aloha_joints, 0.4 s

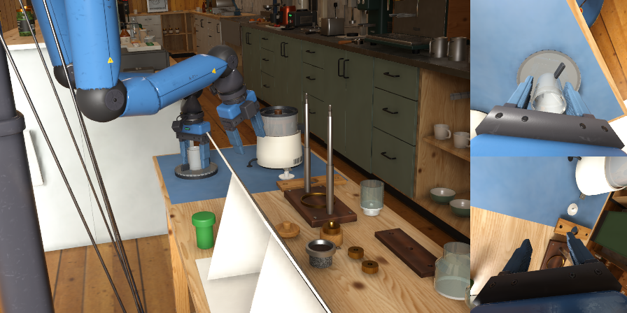R joints -12 -9 111 0 -82 90, 449 -138 149, 34 7 -94, 92 19 34, 70. L joints -15 1 82 0 -83 39, 420 121 33, 0 0 -100, -40 92 0, 60. Torso joints 830. Base. Camera -247 -1242 524, 48 82 -30, 85 -52 -5
[-0.270, 0.015, 1.431, 0.006, -1.448, 0.680, 0.64, -0.212, -0.153, 1.931, -0.005, -1.426, 1.579, 0.74, 0.830, 0.000, 0.000, 0.000]

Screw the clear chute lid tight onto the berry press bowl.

[-0.270, 0.013, 1.446, 0.005, -1.461, 0.681, 0.47, -0.212, -0.153, 1.931, -0.005, -1.426, 1.580, 0.74, 0.830, 0.000, 0.000, 0.000]
